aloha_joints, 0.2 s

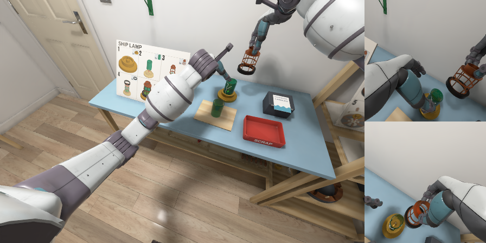R joints 111 30 -68 76 57 -77 43, 952 -115 281, -1 6 -100, 100 2 -1, 38, tips 21 27 153, 34 84 155, 9 85 154. L joints 67 17 -33 105 8 -76 92, 873 6 182, 46 -59 -67, -80 -60 -1, 94, tips 21 -1 154, 30 -115 154, 6 -115 154. Torso joints 423. Base. Camera 214 21 569, 60 18 -78, 28 -96 0
[1.171, 0.289, -0.578, 1.825, 0.134, -1.324, 1.613, 0.79, 0.021, -0.001, 0.154, 0.030, -0.115, 0.154, 0.006, -0.115, 0.154, 1.943, 0.518, -1.183, 1.327, 0.997, -1.342, 0.746, 0.32, 0.021, 0.027, 0.153, 0.034, 0.084, 0.155, 0.009, 0.085, 0.154, 0.423, 0.000, 0.000, 0.000]

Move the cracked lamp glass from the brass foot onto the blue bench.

[1.107, 0.242, -0.596, 1.813, -0.008, -1.281, 1.719, 0.79, 0.022, -0.001, 0.153, 0.030, -0.115, 0.154, 0.006, -0.116, 0.154, 1.958, 0.513, -1.189, 1.316, 0.971, -1.370, 0.795, 0.19, 0.023, 0.052, 0.147, 0.032, 0.072, 0.152, 0.009, 0.073, 0.150, 0.423, 0.000, 0.000, 0.000]
